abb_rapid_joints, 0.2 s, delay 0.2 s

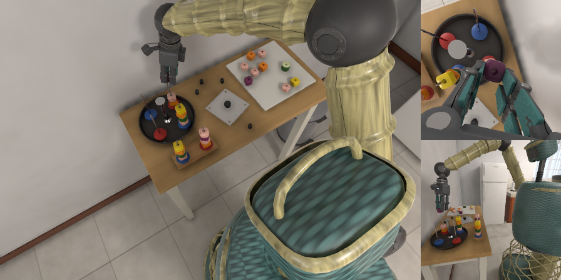R joints 154 -12 33 92 4 -51 138, 683 215 198, 6 20 -98, 96 -28 0, 30. Torso joints 467. Base. Camera 50 148 905, 44 -3 -90, -19 -98 -6
MoveAbsJ [153.6,-12.3,32.8,91.5,4.1,-50.6,138.4], vmax, fine, tool0;
g_MoveTo 29.6;
Set_torso [467.4];
Set_base [0.0,0.0,0.0];

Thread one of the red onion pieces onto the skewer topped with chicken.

MoveAbsJ [153.3,-12.4,32.7,92.1,4.3,-49.6,138.2], vmax, fine, tool0;
g_MoveTo 28.2;
